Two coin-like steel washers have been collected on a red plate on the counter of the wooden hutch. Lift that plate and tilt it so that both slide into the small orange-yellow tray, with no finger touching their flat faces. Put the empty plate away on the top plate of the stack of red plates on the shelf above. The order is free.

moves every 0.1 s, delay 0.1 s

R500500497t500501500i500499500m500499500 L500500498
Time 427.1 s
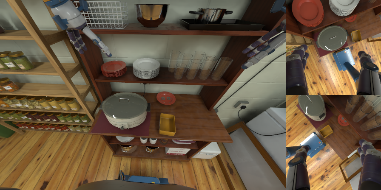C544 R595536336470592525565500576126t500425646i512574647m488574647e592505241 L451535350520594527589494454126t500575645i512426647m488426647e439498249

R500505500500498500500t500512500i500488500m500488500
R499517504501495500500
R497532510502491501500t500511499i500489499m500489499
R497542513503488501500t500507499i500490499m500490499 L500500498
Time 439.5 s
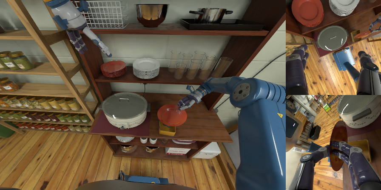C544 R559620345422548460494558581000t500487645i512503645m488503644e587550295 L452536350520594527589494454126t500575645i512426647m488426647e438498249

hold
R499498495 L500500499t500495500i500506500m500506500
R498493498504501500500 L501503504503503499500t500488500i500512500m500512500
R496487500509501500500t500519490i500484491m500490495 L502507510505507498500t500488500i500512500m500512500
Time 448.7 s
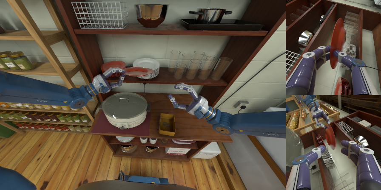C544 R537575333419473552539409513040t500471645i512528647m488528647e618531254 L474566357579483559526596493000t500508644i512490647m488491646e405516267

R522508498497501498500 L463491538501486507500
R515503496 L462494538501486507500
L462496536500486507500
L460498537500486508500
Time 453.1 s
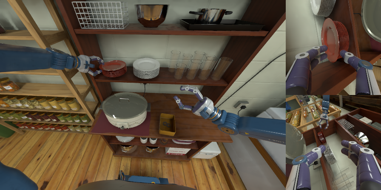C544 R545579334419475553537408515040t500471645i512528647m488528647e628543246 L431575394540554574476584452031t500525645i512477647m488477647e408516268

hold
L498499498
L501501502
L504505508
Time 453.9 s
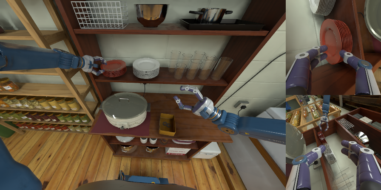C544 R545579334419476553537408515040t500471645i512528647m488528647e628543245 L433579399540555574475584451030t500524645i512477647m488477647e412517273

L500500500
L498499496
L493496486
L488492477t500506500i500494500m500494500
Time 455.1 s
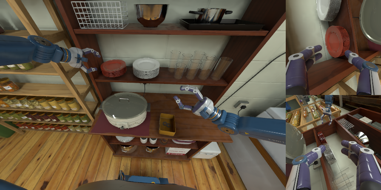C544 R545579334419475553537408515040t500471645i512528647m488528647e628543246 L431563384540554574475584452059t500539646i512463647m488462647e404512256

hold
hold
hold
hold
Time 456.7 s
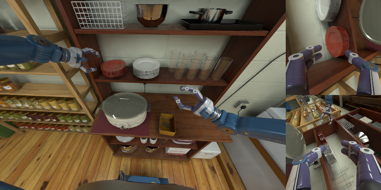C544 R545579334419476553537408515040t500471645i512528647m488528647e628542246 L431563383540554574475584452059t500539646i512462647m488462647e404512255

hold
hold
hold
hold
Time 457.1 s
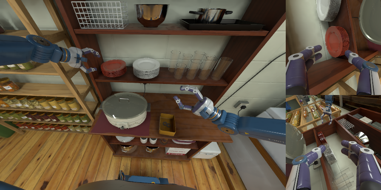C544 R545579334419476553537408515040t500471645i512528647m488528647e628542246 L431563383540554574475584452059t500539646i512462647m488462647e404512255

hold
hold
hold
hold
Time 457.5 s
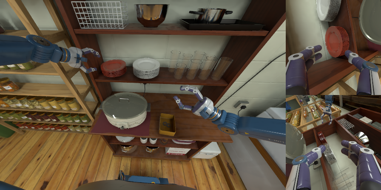C544 R545579334419476553537408515040t500471645i512528647m488528647e628542246 L431563383540554574475584452059t500539646i512462647m488462647e404512255

done
